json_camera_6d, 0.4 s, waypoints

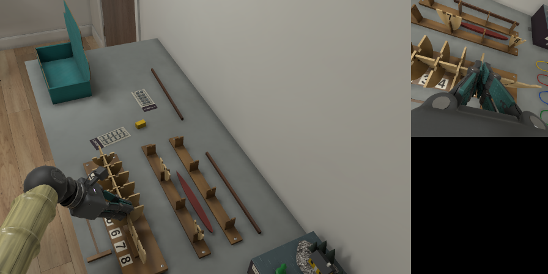R -217 189 995, 54 37 76, 44 64 -63, 3. Camera 948, 8 -72 -69
{"arm": {"position": [-0.217, 0.189, 0.995], "rotation": [0.717, -0.672, -0.184, 0.442, 0.643, -0.625], "gripper": 0.003}}

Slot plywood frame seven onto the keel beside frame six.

{"arm": {"position": [-0.217, 0.193, 0.999], "rotation": [0.719, -0.672, -0.179, 0.442, 0.641, -0.628], "gripper": 0.022}}
